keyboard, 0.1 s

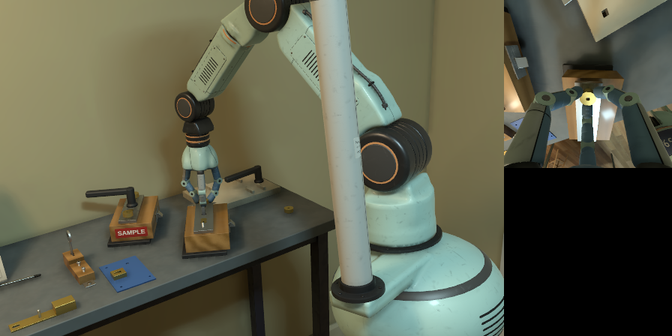R -161 571 1330, -1 100 0, 91 1 -42, 20, tips 0 -17 147, 15 9 147, -17 9 146. Base. Camera 654, -2 35 94, 100 6 0

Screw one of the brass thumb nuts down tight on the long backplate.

> w1 q9 x13 thumb 0 -4 1 index 5 3 1 middle -4 3 1
